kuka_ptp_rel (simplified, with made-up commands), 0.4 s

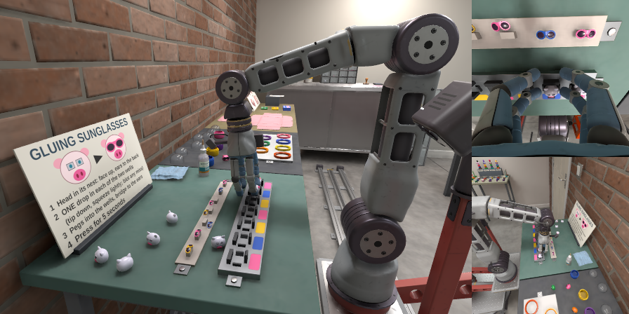R joints -1 -8 117 0 79 90, 604 5 30, -15 0 -99, 0 -100 0, 30, tips 18 -23 146, 18 23 146, -18 24 147, -18 -24 146. Torso joints 60. Camera 522 652 332, 17 -93 -32, -98 -18 1

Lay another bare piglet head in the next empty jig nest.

PTP_REL {A1 -0.33, A2 -11.30, A3 8.41, A4 -0.57, A5 -14.74, A6 0.53}
GRIP(29.7)
